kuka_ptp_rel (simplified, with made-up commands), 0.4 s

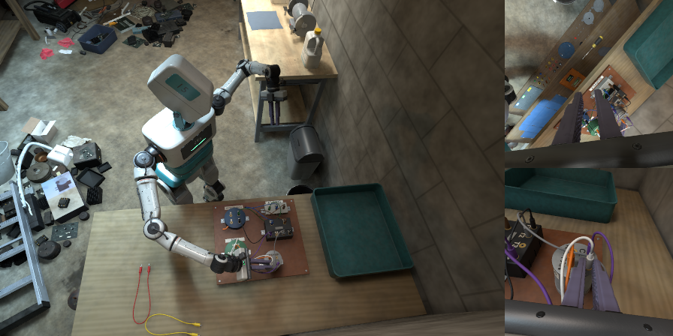R joints 78 38 -82 55 -56 37 128, 748 -195 121, 60 60 -52, 71 -71 0, 11. L joints 76 102 -38 119 -58 87 122, 353 365 320, 45 -36 -82, 89 18 41, 20. Torso joints 376. Base. Camera 790 -489 1411, -28 44 -86, 79 62 6

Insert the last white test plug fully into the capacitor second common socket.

R: PTP_REL {A1 0.05, A2 0.01, A3 -0.04, A4 0.01, A5 -0.03, A6 0.04, A7 0.06}
R: GRIP(21.5)
